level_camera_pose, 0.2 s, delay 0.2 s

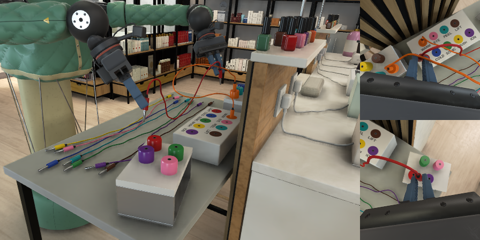R -79 208 588, 57 81 -15, 17 -29 -94, 12. L 150 209 964, 36 81 -47, -91 20 -35, 12. Camera 425, 2 39 92, 100 -4 0
R480552397557581485517471406012 L538552491536581453409520465012

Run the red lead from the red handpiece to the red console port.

R485553398563577508514499401000 L537564486529576442410500456000
